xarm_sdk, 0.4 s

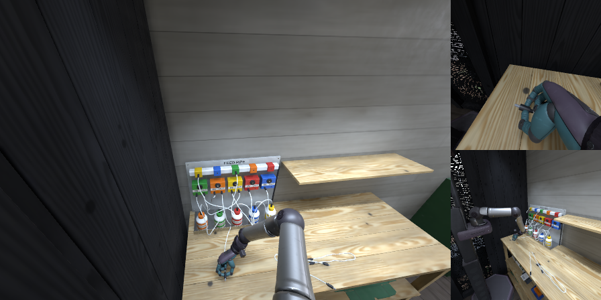R 419 93 33, -52 7 -85, 12 99 0, 1, tips 18 35 106, 18 57 108, 7 44 65, -10 41 58, -21 41 53. Base. Camera 34 141 1010, 87 -11 -47, -13 -99 0
arm.set_servo_cartesian([419.2, 92.7, 32.7, 179.9, -31.7, 172.9])
arm.set_gripper_position(5)
arm.move_thumb(17.8, 34.6, 106.0)
arm.move_index(18.5, 56.6, 107.9)
arm.move_middle(6.8, 43.8, 65.2)
arm.move_ring(-9.5, 40.8, 58.0)
arm.move_little(-21.4, 40.6, 52.7)
base.move(0.0, 0.0, 0.0)

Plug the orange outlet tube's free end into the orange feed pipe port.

arm.set_servo_cartesian([421.4, 92.8, 42.9, 179.9, -31.9, 173.0])
arm.set_gripper_position(0)
arm.move_thumb(20.5, 54.9, 93.2)
arm.move_index(23.5, 36.6, 93.5)
arm.move_middle(6.8, 44.3, 63.2)
arm.move_ring(-10.5, 42.0, 56.3)
arm.move_little(-21.5, 41.9, 50.9)
base.move(0.1, -0.1, 0.0)
